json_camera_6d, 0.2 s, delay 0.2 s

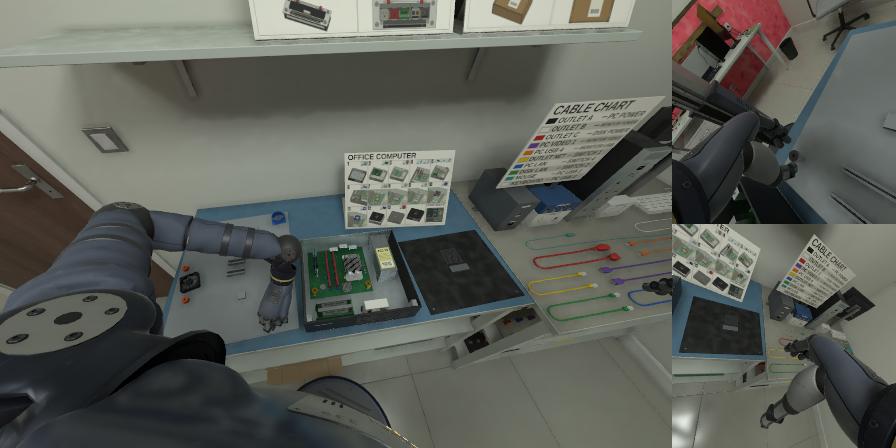R 513 147 338, 0 65 76, 37 -71 60, 96, tips 15 -12 123, 21 106 124, 4 106 125, -13 107 122, -28 104 102. L -172 260 645, 0 65 76, 35 -71 61, 30, tips 15 -24 125, 24 -69 125, 6 -69 125, -10 -40 67, -21 -39 60. Base. Camera 727, 0 -65 -76
{"right": {"position": [0.513, 0.147, 0.338], "rotation": [-0.930, -0.279, 0.238, 0.367, -0.708, 0.604], "gripper": 0.096, "thumb": [0.015, -0.012, 0.123], "index": [0.021, 0.106, 0.124], "middle": [0.004, 0.106, 0.125], "ring": [-0.013, 0.107, 0.122], "little": [-0.028, 0.104, 0.102]}, "left": {"position": [-0.172, 0.260, 0.645], "rotation": [-0.935, -0.267, 0.233, 0.355, -0.711, 0.607], "gripper": 0.030, "thumb": [0.015, -0.024, 0.125], "index": [0.024, -0.069, 0.125], "middle": [0.006, -0.069, 0.125], "ring": [-0.010, -0.040, 0.067], "little": [-0.021, -0.039, 0.060]}, "base": [0.000, 0.000, 0.000]}

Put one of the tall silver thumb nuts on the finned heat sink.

{"right": {"position": [0.513, 0.147, 0.338], "rotation": [-0.930, -0.279, 0.238, 0.367, -0.708, 0.603], "gripper": 0.096, "thumb": [0.015, -0.012, 0.123], "index": [0.021, 0.106, 0.124], "middle": [0.004, 0.106, 0.125], "ring": [-0.013, 0.107, 0.122], "little": [-0.028, 0.104, 0.102]}, "left": {"position": [-0.171, 0.270, 0.659], "rotation": [-0.935, -0.275, 0.225, 0.355, -0.714, 0.604], "gripper": 0.030, "thumb": [0.015, -0.024, 0.125], "index": [0.024, -0.069, 0.125], "middle": [0.006, -0.069, 0.125], "ring": [-0.010, -0.040, 0.067], "little": [-0.021, -0.039, 0.060]}, "base": [0.000, 0.000, 0.000]}
